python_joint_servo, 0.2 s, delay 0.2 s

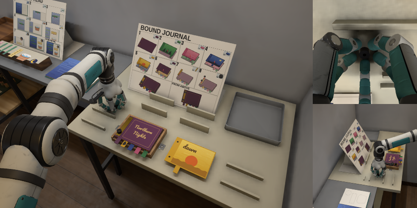R joints -44 69 36 0 75 -15, 593 525 14, 0 0 -100, 51 86 0, 27, tips 0 -22 146, 20 -6 146, 13 17 146, -12 17 146, -21 -7 146. Torso joints 579. Base. Camera 346 -121 703, 41 56 -72, 78 -62 -3
arm.servo_j([-0.776, 1.209, 0.622, 0.002, 1.305, -0.258])
arm.gripper.move(0.027)
arm.move_thumb(0.000, -0.022, 0.146)
arm.move_index(0.020, -0.006, 0.146)
arm.move_middle(0.013, 0.017, 0.146)
arm.move_ring(-0.012, 0.017, 0.146)
arm.move_little(-0.021, -0.007, 0.146)
torso.move(0.579)
base.move(0.000, 0.000, 0.000)

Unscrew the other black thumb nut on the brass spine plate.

arm.servo_j([-0.775, 1.172, 0.655, 0.002, 1.312, -0.011])
arm.move_thumb(0.000, -0.021, 0.146)
arm.move_index(0.020, -0.007, 0.146)
arm.move_middle(0.014, 0.018, 0.146)
arm.move_ring(-0.013, 0.017, 0.146)
